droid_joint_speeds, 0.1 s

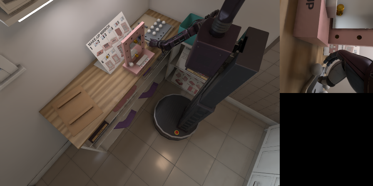R joints 19 47 -63 96 -32 -55 45, 486 -268 842, 44 -62 -65, 87 47 14, 41, tips 13 12 104, 20 66 105, 6 66 105, -8 34 55, -18 34 48. Torso joints 780. Base. Camera 74 592 1817, 24 -36 -90, -87 -50 -4

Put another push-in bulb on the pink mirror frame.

[-0.05, -0.06, 0.00, -0.14, -0.11, 0.07, 0.09, 0.49, 0.000, 0.000, 0.000, 0.000, 0.000, 0.000, 0.000, 0.000, 0.000, 0.000, 0.000, 0.000, 0.003, -0.005, 0.015, 0.000, 0.000, 0.000, 0.00]
